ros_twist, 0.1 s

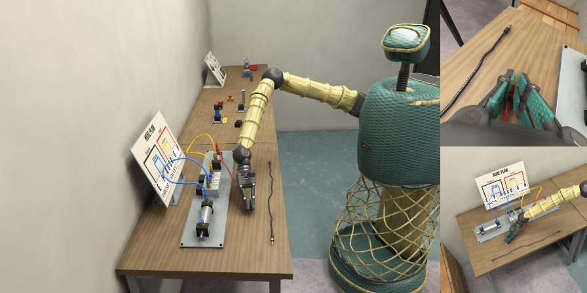R 868 102 910, 15 70 -70, 98 -21 0, 11. Base. Camera 1264 1142 1793, -24 -85 -46, -95 30 -8

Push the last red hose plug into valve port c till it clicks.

twist: {linear: {x: 0.002, y: -0.003, z: 0.051}, angular: {x: 0.00, y: 0.00, z: 0.00}}
gripper: {position: 0.000}
cmd_vel: {linear: {x: 0.000, y: 0.000}, angular: {z: 0.00}}
